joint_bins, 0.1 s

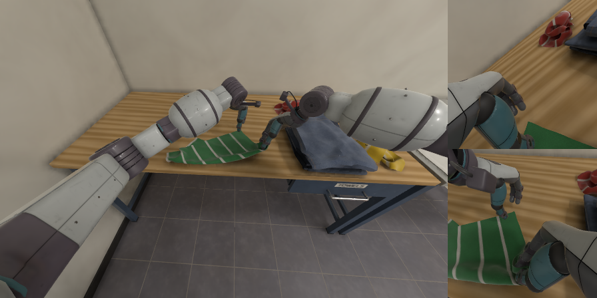R joints 113 53 -88 104 87 -60 64, 725 -124 881, -38 46 -80, 91 2 -42, 0, tips 20 48 153, 30 65 155, 6 60 154. L joints 95 19 -60 82 38 -77 42, 901 -25 854, -1 -1 -100, -98 18 1, 52, tips 21 -22 153, 30 -94 154, 6 -94 154. Torso joints 373. Base. Head 5 45. Camera 236 7 1325, 70 6 -71, 9 -100 0

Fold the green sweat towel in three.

128 128 128 128 128 128 128 0 128 128 128 128 128 128 128 128 128 127 128 127 127 127 130 128 112 128 128 128 128 128 128 128 128 128 128 128 128 128 128 128
